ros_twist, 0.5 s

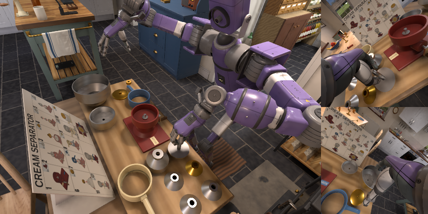R 542 -234 299, 1 0 -100, 100 -9 1, 96, tips 15 -12 123, 21 106 124, 4 106 125, -13 107 122. L 477 201 104, 0 0 -100, -100 7 0, 26, tips 15 -26 124, 24 -68 125, 7 -68 125, -10 -40 66. Base. Camera 788 495 667, -41 -60 -69, -84 54 4

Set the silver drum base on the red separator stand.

right_twist: {linear: {x: 0.000, y: 0.000, z: 0.000}, angular: {x: 0.00, y: 0.00, z: 0.00}}
right_gripper: {position: 0.096}
right_thumb: {thumb_x: 0.000, thumb_y: 0.000, thumb_z: 0.000}
right_index: {index_x: 0.000, index_y: 0.000, index_z: 0.000}
right_middle: {middle_x: 0.000, middle_y: 0.000, middle_z: 0.000}
right_ring: {ring_x: 0.000, ring_y: 0.000, ring_z: 0.000}
left_twist: {linear: {x: 0.000, y: 0.000, z: -0.004}, angular: {x: 0.00, y: 0.00, z: 0.00}}
left_gripper: {position: 0.011}
left_thumb: {thumb_x: 0.000, thumb_y: -0.010, thumb_z: 0.000}
left_index: {index_x: 0.000, index_y: 0.012, index_z: 0.000}
left_middle: {middle_x: 0.000, middle_y: 0.015, middle_z: 0.000}
left_ring: {ring_x: 0.000, ring_y: 0.000, ring_z: 0.000}
cmd_vel: {linear: {x: 0.000, y: 0.000}, angular: {z: 0.000}}
